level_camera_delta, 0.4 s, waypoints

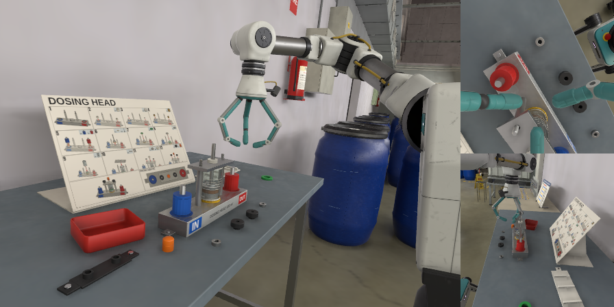R 54 153 805, 0 100 0, 3 0 -100, 37, tips 0 -25 167, 22 12 168, -22 13 167. Base. Camera 308, 2 19 98, 100 -9 0

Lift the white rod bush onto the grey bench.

R417494456500500500500t500500500i500500500m500500500 B500500500
